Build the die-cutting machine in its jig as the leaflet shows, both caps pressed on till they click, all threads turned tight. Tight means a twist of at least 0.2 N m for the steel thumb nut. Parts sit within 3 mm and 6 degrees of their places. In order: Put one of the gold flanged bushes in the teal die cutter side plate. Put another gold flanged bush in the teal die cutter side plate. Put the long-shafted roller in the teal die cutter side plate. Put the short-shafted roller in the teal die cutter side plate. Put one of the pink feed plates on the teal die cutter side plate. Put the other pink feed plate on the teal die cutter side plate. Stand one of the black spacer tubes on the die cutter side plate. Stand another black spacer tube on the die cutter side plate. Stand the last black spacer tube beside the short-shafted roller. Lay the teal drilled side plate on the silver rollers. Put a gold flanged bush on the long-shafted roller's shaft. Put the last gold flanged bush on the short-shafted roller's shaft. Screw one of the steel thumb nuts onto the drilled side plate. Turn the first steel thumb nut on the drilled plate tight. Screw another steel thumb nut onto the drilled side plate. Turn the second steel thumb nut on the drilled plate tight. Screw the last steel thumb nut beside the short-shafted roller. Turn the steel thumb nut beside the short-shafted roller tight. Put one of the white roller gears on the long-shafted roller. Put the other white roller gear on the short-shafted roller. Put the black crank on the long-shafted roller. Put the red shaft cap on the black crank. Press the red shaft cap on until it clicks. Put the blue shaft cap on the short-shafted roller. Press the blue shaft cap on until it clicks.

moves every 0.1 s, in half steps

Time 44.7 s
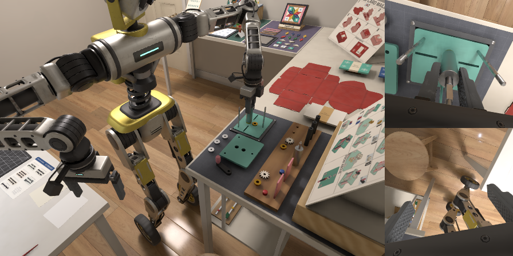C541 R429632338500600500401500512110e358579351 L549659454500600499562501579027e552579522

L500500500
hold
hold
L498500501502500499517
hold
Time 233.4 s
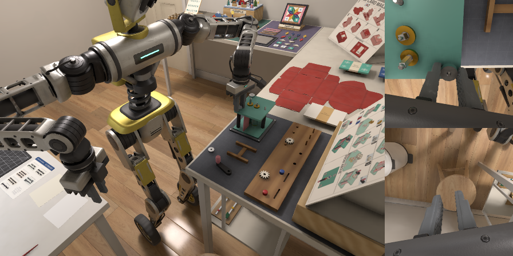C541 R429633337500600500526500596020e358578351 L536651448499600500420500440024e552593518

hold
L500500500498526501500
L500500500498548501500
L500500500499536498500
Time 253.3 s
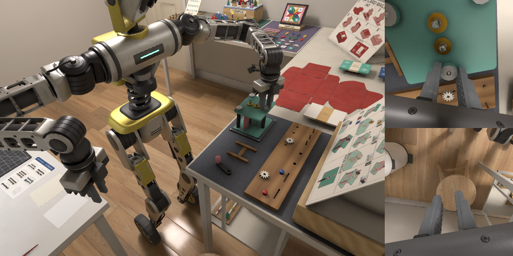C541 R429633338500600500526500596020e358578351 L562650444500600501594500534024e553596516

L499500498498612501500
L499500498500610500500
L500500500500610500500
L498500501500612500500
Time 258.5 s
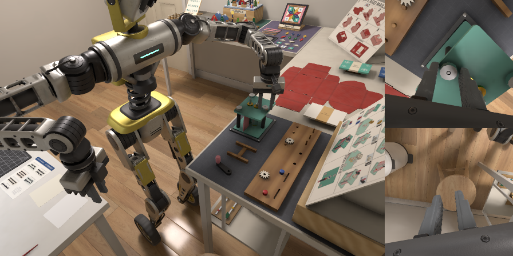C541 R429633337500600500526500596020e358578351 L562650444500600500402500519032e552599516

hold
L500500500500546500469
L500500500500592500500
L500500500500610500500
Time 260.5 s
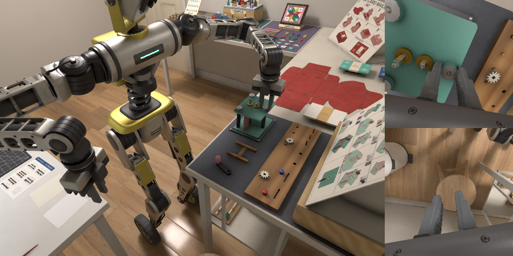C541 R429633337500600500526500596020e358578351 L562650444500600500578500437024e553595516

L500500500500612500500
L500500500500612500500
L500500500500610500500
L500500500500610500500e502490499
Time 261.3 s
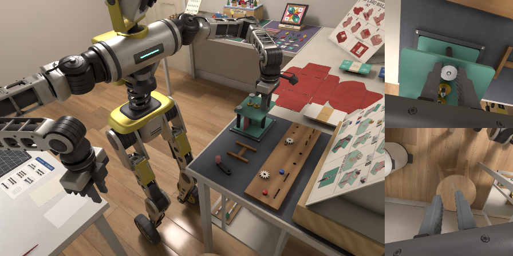C541 R429633337500600500526500596020e358578351 L562650444500600500431500428023e553593516

L500500500500602500500
L500500500500566500500
hold
hold
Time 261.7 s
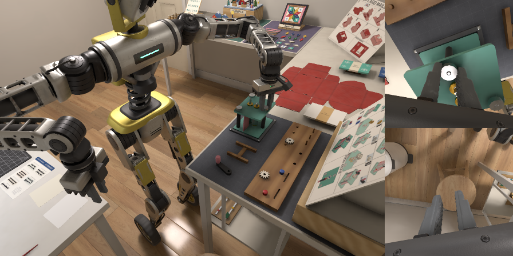C541 R429633337500600500526500596020e358578351 L562650444500600500405500469023e553593516

hold
L500500500500498500510
L500500500500490500509
L500500500500454500500
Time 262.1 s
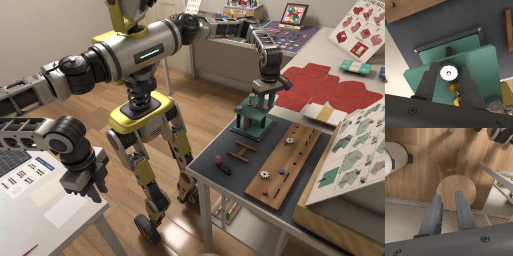C541 R429633337500600500526500596020e358578351 L562650444500600500407500462032e553593516

L498500501500416500500
L500500500500396500500
L500500500500390500500
L500500500500388500500
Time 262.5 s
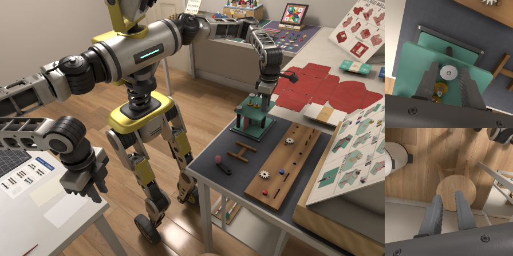C541 R429633337500600500526500596020e358578351 L562650444500600500460500408032e553594516

L500500500500390500500
L499500498500390500500
L500500500500390500500
L500500500500390500500
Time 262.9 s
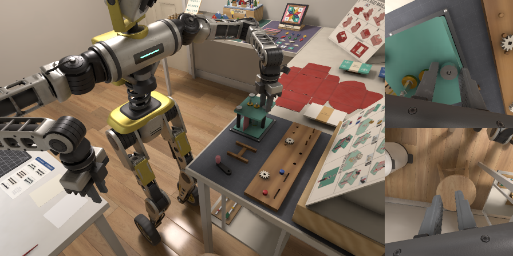C541 R429633337500600500526500596020e358578351 L562650444500600500530500405032e553595516

L500500500500388500500e501496502
L500500500500388500500
L500500500500390500500
L500500500500390500500
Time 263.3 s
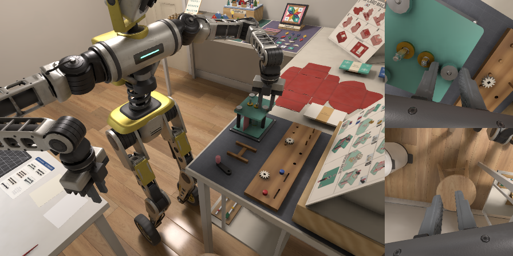C541 R429633337500600500526500596020e358578351 L562650444499600500594501467032e553595516

L500500500500390500500
L500500500500390500500
L500500500502390499500
L500500500502388499500
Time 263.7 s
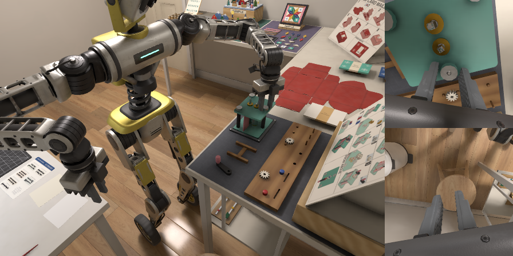C541 R429633337500600500526500596020e358578351 L562650444500600500588500547032e553596516

L500500500500388500500
L500500500500390500500
L500500500500390500500
L500500500500390500500
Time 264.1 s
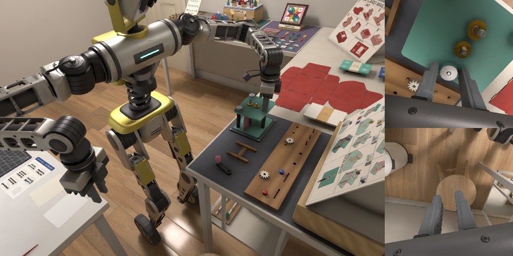C541 R429633337500600500526500596020e358578351 L562650444499600500525500597032e552597516

L500500500500390500500
L500500500502388499500e501500498
L500500500502388499500
L500500500500390500500
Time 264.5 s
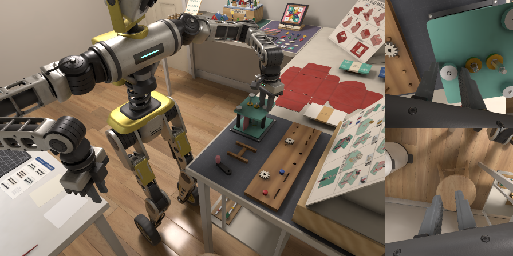C541 R429633337500600500526500596020e358578351 L562650444500600500446500584032e552597516

L500500500500390500500
L500500500500390500500
L500500500500396500500
L500500500500434500500
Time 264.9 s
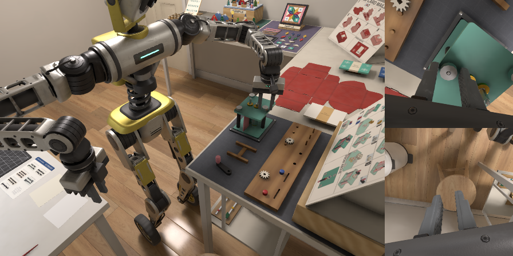C541 R429633337500600500526500596020e358578351 L562650444500600500403500524032e552599516

L500500500
hold
hold
L500500500500546500469
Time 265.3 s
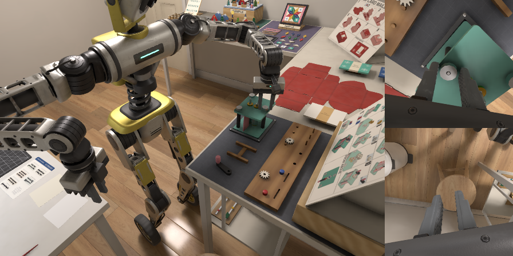C541 R429633337500600500526500596020e358578351 L562650444500600500402500520032e552599516

L500500500500592500500
L500500500500610500500
L500500500500610500500
L500500500500610500500
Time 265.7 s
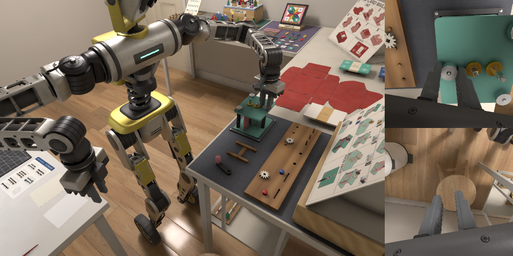C541 R429633337500600500526500596020e358578351 L562650444500600500449500586023e552598516

L500500500500606500500
L500500500500580500500
L500500500500552500500
L500500500500540500500
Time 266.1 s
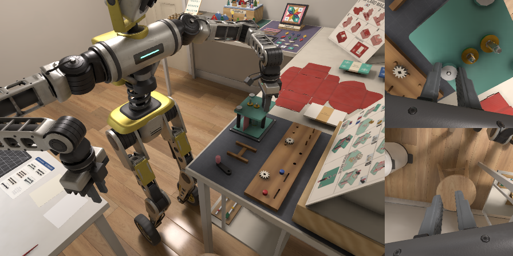C541 R429633337500600500526500596020e358578351 L562650444500600500501500600023e552598516

L500500500500538500500
L500500500500536500500
L500500500500540500500
L500500500500566500500
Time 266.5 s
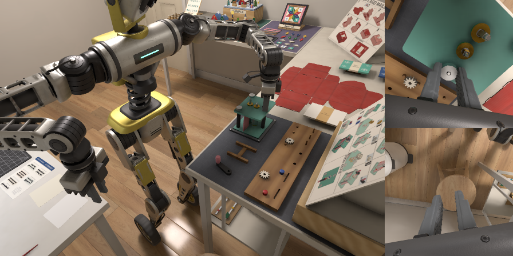C541 R429633337500600500526500596020e358578351 L562650444500600500532500595023e552597516

L500500500500590500500
L500500500500578500500
L500500500500552500500
L500500500500540500500
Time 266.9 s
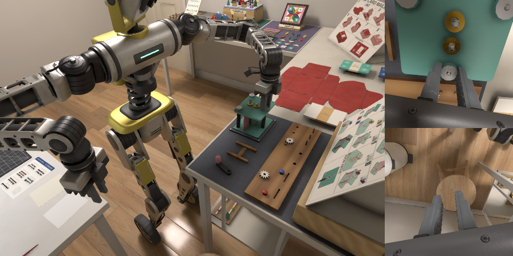C541 R429633337500600500526500596020e358578351 L562650444500600500574500567023e552597516

L500500500500536500500
L500500500500536500500
L500500500500536500500
L500500500500536500500
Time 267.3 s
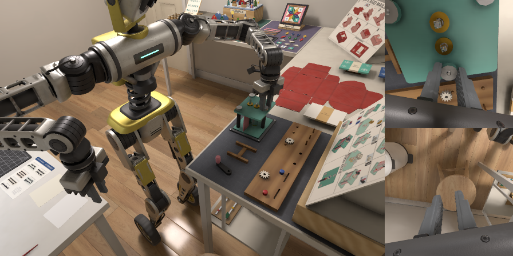C541 R429633337500600500526500596020e358578351 L562650444500600500589500545023e553597516

L500500500500536500500
L500500500500536500500
L499500498500536500500
L499500498500536500500
